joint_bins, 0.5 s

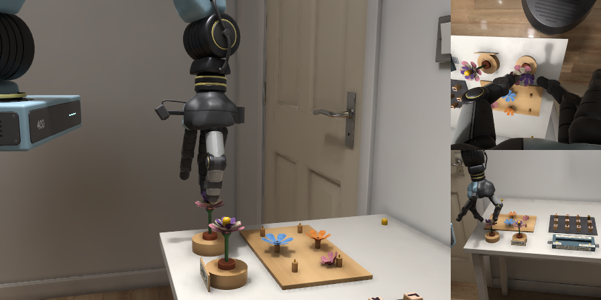R joints 19 25 16 137 -39 24 -67, 482 -71 120, -3 -14 -99, -16 98 -13, 44, tips 0 -34 176, 30 125 157, 0 33 178, -30 125 157. Torso joints 543. Camera 468 -882 329, 5 98 -17, 100 -6 0

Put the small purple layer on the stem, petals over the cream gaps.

137 140 134 106 173 165 144 73 128 128 128 128 128 128 128 128 128 128 128 128 128
